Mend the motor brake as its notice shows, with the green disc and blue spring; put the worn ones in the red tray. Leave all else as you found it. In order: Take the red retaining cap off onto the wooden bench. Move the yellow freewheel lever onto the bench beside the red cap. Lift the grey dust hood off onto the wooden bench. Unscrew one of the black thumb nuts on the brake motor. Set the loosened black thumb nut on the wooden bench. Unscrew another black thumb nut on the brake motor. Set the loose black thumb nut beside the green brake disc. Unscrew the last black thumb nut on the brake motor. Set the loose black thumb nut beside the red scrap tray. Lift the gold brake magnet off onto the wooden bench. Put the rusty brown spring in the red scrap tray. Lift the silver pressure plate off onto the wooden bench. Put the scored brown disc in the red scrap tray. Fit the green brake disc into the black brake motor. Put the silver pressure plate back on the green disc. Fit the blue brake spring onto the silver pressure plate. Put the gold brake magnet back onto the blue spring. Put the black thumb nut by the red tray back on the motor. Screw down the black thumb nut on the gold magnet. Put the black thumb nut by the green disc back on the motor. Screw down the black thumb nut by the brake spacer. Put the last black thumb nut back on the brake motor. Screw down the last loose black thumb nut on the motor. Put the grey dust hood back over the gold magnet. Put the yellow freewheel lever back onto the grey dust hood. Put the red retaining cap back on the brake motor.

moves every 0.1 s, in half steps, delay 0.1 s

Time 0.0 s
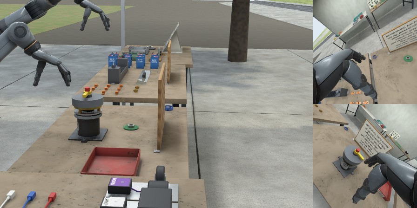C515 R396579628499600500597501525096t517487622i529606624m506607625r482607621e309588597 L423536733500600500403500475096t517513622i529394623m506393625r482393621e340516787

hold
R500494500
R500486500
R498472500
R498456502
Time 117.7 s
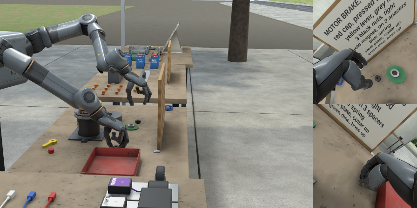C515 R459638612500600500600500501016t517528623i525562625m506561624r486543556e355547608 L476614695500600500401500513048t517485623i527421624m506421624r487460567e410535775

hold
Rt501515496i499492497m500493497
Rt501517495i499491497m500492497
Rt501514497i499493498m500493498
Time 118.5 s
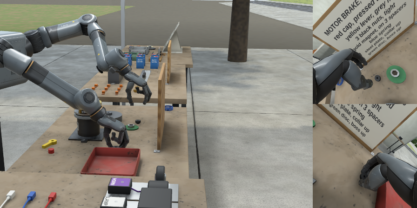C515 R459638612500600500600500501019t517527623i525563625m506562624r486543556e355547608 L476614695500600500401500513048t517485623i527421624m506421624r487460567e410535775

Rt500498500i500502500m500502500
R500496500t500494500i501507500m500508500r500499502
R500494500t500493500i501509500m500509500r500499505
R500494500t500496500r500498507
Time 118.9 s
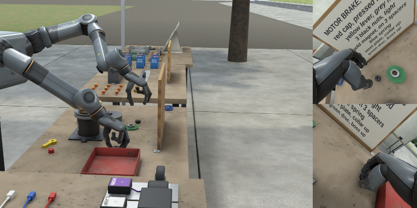C515 R459638612500600500600500501027t517523623i525567625m506567624r487542557e355547608 L476614695500600500401500513048t517485623i527421624m506421624r487460567e410535775

Rt500499500r500498506
Ri500501500r500499505
Rm500501500r500500504
hold
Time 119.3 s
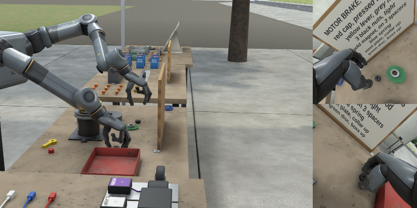C515 R459637612500600500600500501035t517521623i526573625m506572624r487540565e355546608 L476614695500600500401500513048t517485623i527421624m506421624r487460567e410535775

R500496500
R500484500
R498468502t500503500i500497500m500498500
R489448513500506502500i500498500m500499500
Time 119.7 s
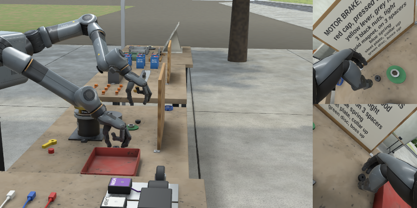C515 R459635612500600500600500501036t517521623i526573625m506573624r487540567e355546608 L476614695500600500401500513048t517485623i527421624m506421624r487460567e410535775

R480430526500512502500t501509499i500495499m500496499r500500498e482430502
R468422541500518500500t500501500i500498500m500499500r500499500e471426495
R457422554500524500500t500507499i500495499m500496499r500500499e460436486
R451422557500528500500t499497501i500501501m500500501r500500501
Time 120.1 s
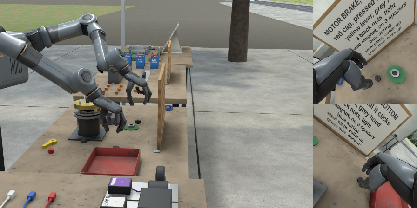C515 R454619619500600500599500490027t517526623i526569624m506570624r487540566e350533607 L476614696500600500401500513048t517485623i527421624m506421624r487460567e410535775

R453422559500528500500i500502500
R456422561502528502500
R453422559502528502500t500498500e476442518
R453422559500528502500e478442526
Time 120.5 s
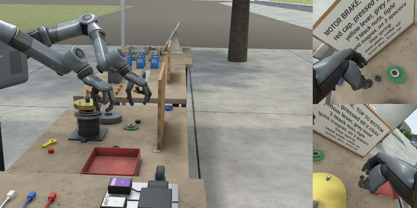C515 R444602632501600500595499468029t516524624i526570625m506570625r487540566e342520606 L476614695500600500401500513048t517485623i527421624m506421624r487460567e410535775

R452424561500528502500e481448528
R450428563500530502500e483450532
R450438563500530504500e488454537
R454462561500528504500e495464537
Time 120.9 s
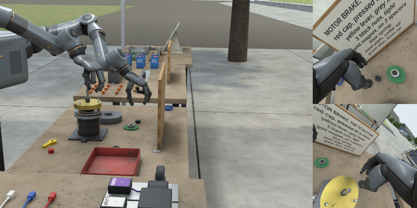C515 R433586645501600500586499448030t517524624i526570624m506570625r487540566e337508611 L476614695500600500401500513048t517485623i527421624m506421624r487460567e410535775

R461486552500524502500e503476532
R477508530500514502500e508490519
R491520511e509502509
R498516500
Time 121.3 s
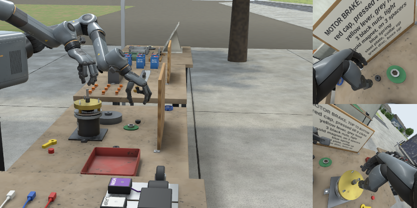C515 R426583654500600499577499437030t517524624i526570624m506570625r487540566e337503618 L476614696500600500401500513048t517485623i527421624m506421624r487460567e410535775

hold
hold
hold
R500512500
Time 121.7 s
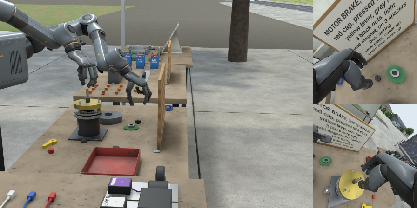C515 R426585654500600500577500437030t517524624i526570624m506570625r487540566e338503618 L476614695500600500401500513048t517485623i527421624m506421624r487460567e410535775

R500528500502502500500
R500546500
R500556500
R500556500
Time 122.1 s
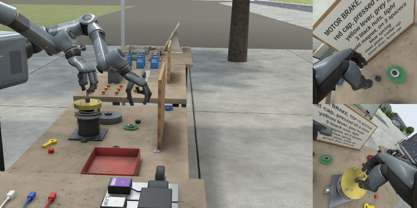C515 R426592654500600500577500436030t517524624i526570624m506570625r487540566e340505618 L476614695500600500401500513048t517485623i527421624m506421624r487460567e410535775

R500546500e518514504
R498532500e513508505
R498518502e506506503
R500510500
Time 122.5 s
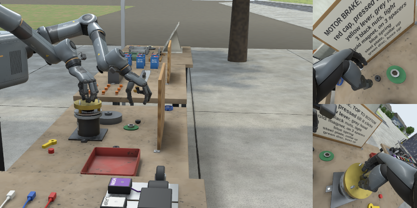C515 R426601654500600500577500436030t517524624i526570624m506570625r487540566e344509618 L476614695500600500401500513048t517485623i527421624m506421624r487460567e410535775

hold
hold
Rt501503500i500498500m500497500
Rt501505500i500496500m500495500
Rm500495500
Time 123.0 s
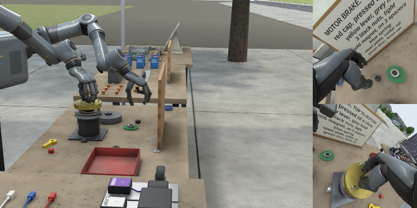C515 R426602654500600501577500436029t516524624i526569624m506568625r487540566e344509618 L476614695500600500401500513048t517485623i527421624m506421624r487460567e410535775

Rt501506500i500496500m500495500
Rt500506500i500496500m500495500
Ri500496500m500495500
Rt500507500i500496500m500495500
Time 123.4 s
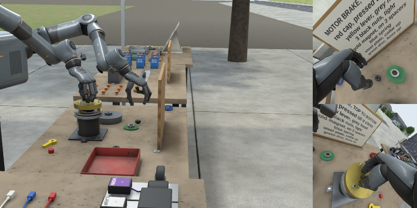C515 R426601654500600501577501436020t516527624i525564625m506562625r487540566e344509618 L476614695500600500401500513048t517485623i527421624m506421624r487460567e410535775

Rt501507499i500496500m500499499
Rt501508499i500495500m500500499
Rt501508499i500495500
Rt500504500i500501500
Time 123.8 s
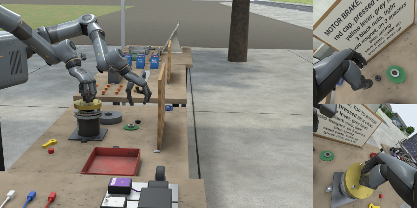C515 R426601654500600501577501436013t516531624i525560625m506561624r487540566e344509618 L476614695500600500401500513048t517485623i527421624m506421624r487460567e410535775

Rt501510497i500496498m500495498r500500499
Rt502519493i499491496m500491496r500500497
Rt504526489i499486495m500487494
Rr500500497
Rm500488495r500500497
hold
R500504498r500500497
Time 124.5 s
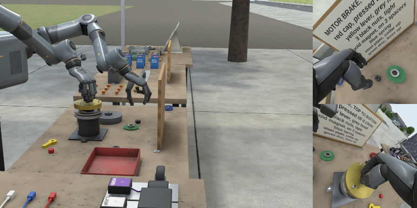C515 R426602654500600501577500436008t516534623i525559624m506559624r487540563e344509618 L476614695500600500401500513048t517485623i527421624m506421624r487460567e410535775

Rr500500497
R500502498
R500494500r500501498
R500478500
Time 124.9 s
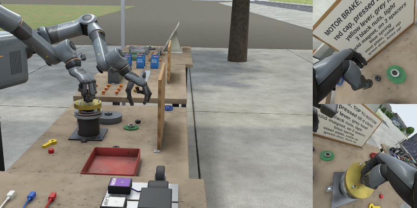C515 R426602654500600500577500436008t516534623i525559624m506559624r487540559e344509618 L476614695500600500401500513048t517485623i527421624m506421624r487460567e410535775

R500446500
R500420498500498498500i499487495r500501498
R496426478500494498500e460474486
R494444454500490500500
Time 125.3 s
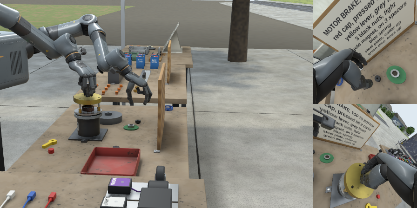C515 R426593654500600501577501436008t516534623i525559624m506559624r487542558e340506617 L477614695500600500401500513048t517485623i527421624m506421624r487460567e410535775

R495474428500484500500
R495500408500480500500
R493516404500480500500e452524444
R492524412500480498500e459524454
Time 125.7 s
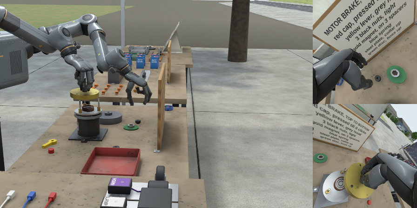C515 R425588639499600501584501446008t517534623i525559624m506559624r486542556e330507607 L476614695500600500401500513048t517485623i527421624m506421624r487460567e410535775

R492546433498484498500e478530462
R495570448498488500500
R496582456500490500500e500558462
R498582454500490500500 L500500500
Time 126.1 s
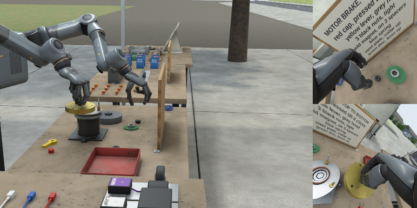C515 R424599623499600500590501457008t517534623i525559624m506559624r486542556e325514598 L476614695500600500401500513048t517485623i527421624m506421624r487460567e410535775

R496580454500490498500
R496576456500490498500
R495572466500492500500e502556476
R496562476
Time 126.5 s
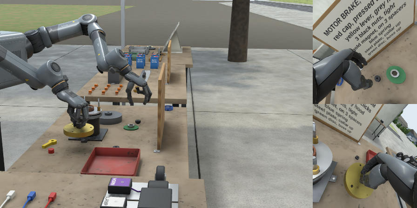C515 R423618613500600500593501464008t517534623i525559624m506559624r486542556e325526591 L476614695500600500401500513048t517485623i527421624m506421624r487460567e410535775

R497544488500498498500
R500524498t502524491r500501500
R498506502
hold
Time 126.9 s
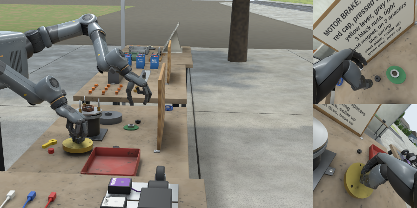C515 R423630610500600500594500466008t517534623i525559624m506559624r486542556e326535589 L476614695500600500401500513048t517485623i527421624m506421624r487460567e410535775

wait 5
R498492502
hold
hold
hold
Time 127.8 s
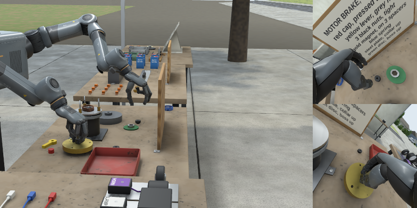C515 R423630610500600500594500466008t516535623i525559624m506559624r486543556e326535588 L476614695500600500401500513048t517485623i527421624m506421624r487460567e410535774

R498502502498500496500
R496512502495500494500
R496516502498500496500
R498510502
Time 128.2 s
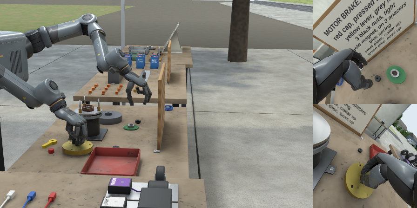C515 R422632610502600499594497466008t516535623i525559624m506559624r486543556e326537588 L476614695500600500401500513048t517485623i527421624m506421624r487460567e410535774

R498502502500500498500
hold
R498498500
hold
R498502500t502518493i499490496m500491495
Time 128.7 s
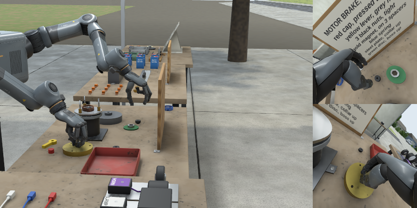C515 R422633610503600499594496466008t516535623i525559624m506559624r486543556e326539587 L476614695500600500401500513048t517485623i527421624m506421624r487460567e410535774

R500500500t501506498i500497499m500497499
R500496500t500499500i500501500m500501500
Rt500499500i500501500m500501500
Rt500499500i500502500m500502500
R498494500t500498500i500502500m500502500
Rt500494500i501505500m500506500r500499502
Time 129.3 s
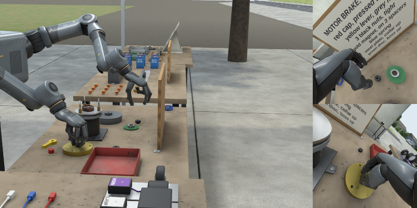C515 R423633610503600499594496466013t516532624i525561625m506561625r486543556e326539587 L476614695500600500401500513048t517485623i527421624m506421624r487460567e410535774

R500496502t500490500i501510500m500510500r500499505
R500496502i501508500m500508500r500499505
Rt500495500r500499505
Rr500499505
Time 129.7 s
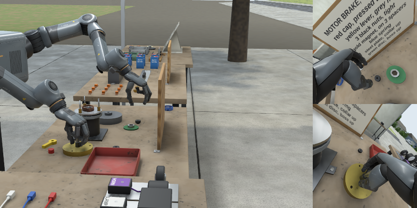C515 R423632610503600499594496466027t516525624i525568625m506569625r487542559e326538587 L476614695500600500401500513048t517485623i527421624m506421624r487460567e410535774

Rr500499504
Rr500499503
Rr500499502
hold
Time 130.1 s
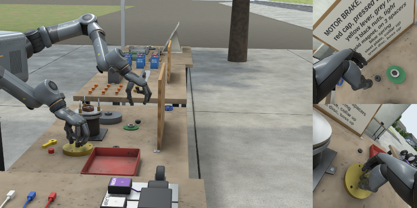C515 R422632610503600499594496466033t516522624i526571625m506571625r487540566e326538587 L476614695500600500401500513048t517485623i527421624m506421624r487460567e410535774

hold
R500500498
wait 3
R500494500
R500486500
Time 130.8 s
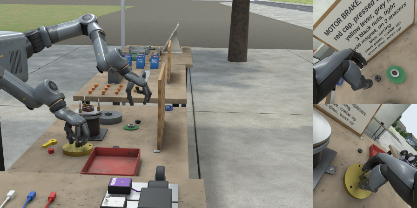C515 R423632610503600499594496466033t516522624i526571625m506571625r487540566e326538587 L476614695500600500401500513048t517485623i527421624m506421624r487460567e410535774

R500470502
R500456504t501498500i500502500m500503500e493468507
R499442514500502500500t501492500i501508500m500508500
R501430530500506500500t500488500i501512500m500512500
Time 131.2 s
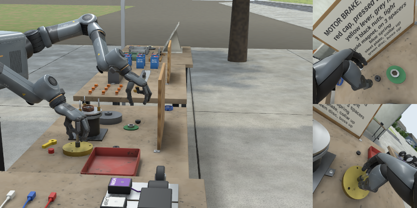C515 R423626610503600499594496466033t516522624i526572625m506572625r487540567e324534588 L476614695500600500401500513048t517485623i527421624m506421624r487460567e410535774

R503426548500510502500i501510500m500510500
R506428562500514502500t500494500e517456527
R507428570500516502500e523454532
R505428572500516502500e525458534
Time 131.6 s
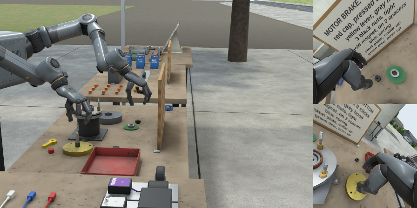C515 R423610620503600499591497459056t516511624i527583625m506583625r487540567e325525592 L476614695500600500401500513048t517485623i527421624m506421624r487460567e410535774

R505432574502516502500e528460538
R505440576502518502500
R506450584500520504500
R506460586500518504500
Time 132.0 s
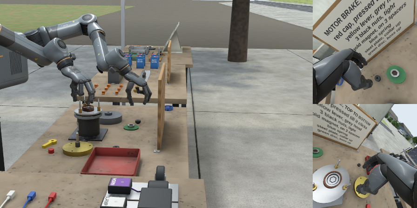C515 R424595636502600500585498447057t517510624i527584625m506584625r487540567e331516600 L476614695500600500401500513048t517485623i527421624m506421624r487460567e410535774

R507480574502516502500e541480548
R505498554502512500500
R501512528500506500500
R499518508
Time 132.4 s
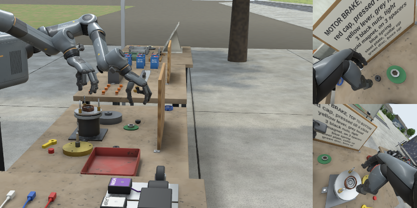C515 R426591652500600500578500437057t517510624i527584625m506584625r487540567e340512610 L476614696500600500401500513048t517485623i527421624m506421624r487460567e410535775

R500514500
hold
hold
hold
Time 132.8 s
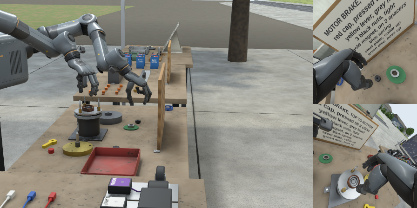C515 R426593653500600500578500437057t517510624i527584625m506584625r487540567e342513611 L476614695500600500401500513048t517485623i527421624m506421624r487460567e410535774

R500512500500502500500
R500526500
R502542500
R502554500e518518504
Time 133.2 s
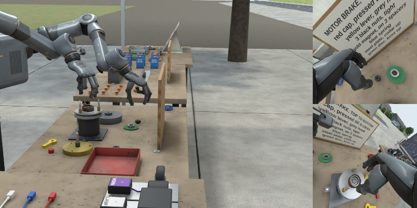C515 R426596653500600500577500436057t517510624i527584625m506584625r487540567e343514611 L476614695500600500401500513048t517485623i527421624m506421624r487460567e410535774

R500556500
R500548500
R500534500
R500520500
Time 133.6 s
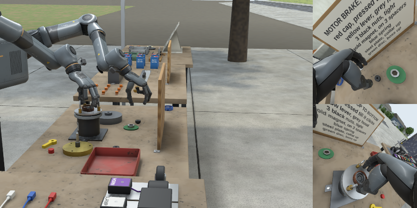C515 R426608653500600500577500436057t517510624i527584625m506584625r487540567e347519611 L476614695500600500401500513048t517485623i527421624m506421624r487460567e410535774

R498508500
R498502500
hold
Rt500504500i500497500m500497500
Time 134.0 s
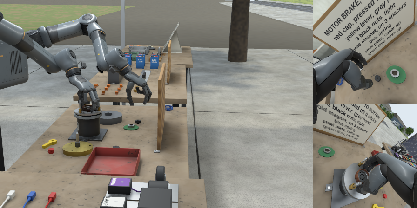C515 R426610653500600500577500436057t517510624i527584625m506584625r487540567e348521611 L476614695500600500401500513048t517485623i527421624m506421624r487460567e410535775

Rt500506500i500495500m500495500
Rt500506500m500495500
Rt500504500i500495500m500495500
Rt500504500i500495500m500495500
Rt500499500i500500499m500495500
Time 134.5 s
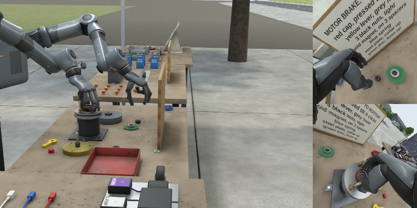C515 R426610653500600500577500436047t517515624i526579625m506578625r487540567e348521611 L476614695500600500401500513048t517485623i527421624m506421624r487460567e410535775

Ri500501500m500495500
Rt500504499i500498499m500499499
Rt501512499i500494500m500497499r500501498
Rt501519497i499491499m500494498r500500497
Ri499491499m500492498
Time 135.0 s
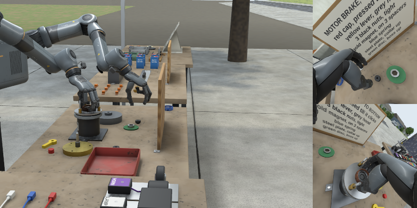C515 R426610653500600500577500436045t517515624i526578624m506576625r487540566e348521611 L476614695500600500401500513048t517485623i527421624m506421624r487460567e410535775

Rt501518497i499490499m500491498r500500497
Rr500500497
Rr500500497
Rr500500497
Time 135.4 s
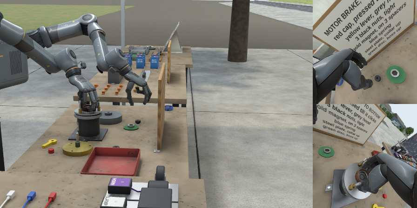C515 R426610653500600500577500436043t516517624i526577625m506575625r487540562e348521611 L476614695500600500401500513048t517485623i527421624m506421624r487460567e410535775

R500498500
R500492500r500501497
R500484500
R498468500
